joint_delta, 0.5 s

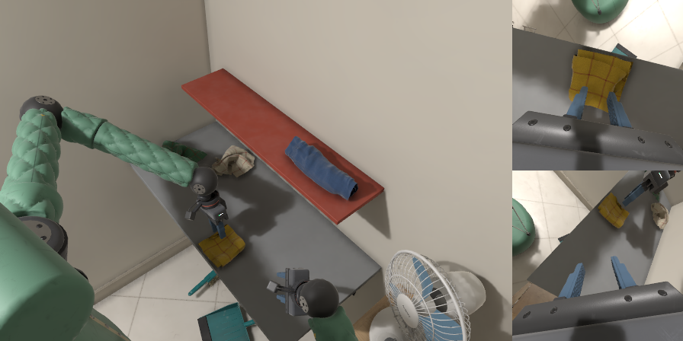R joints 46 37 -64 126 -112 66 -75, 564 57 158, 2 65 -76, 48 66 58, 49. L joints 70 78 -97 125 81 -59 50, 541 367 72, 2 -27 -96, -5 96 -27, 36. Torso joints 753. Base. Camera 208 -330 1164, 39 57 -72, 82 -57 0

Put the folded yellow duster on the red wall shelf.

R501499500502500501502500 L521380473521363336690503 T499 B500500500
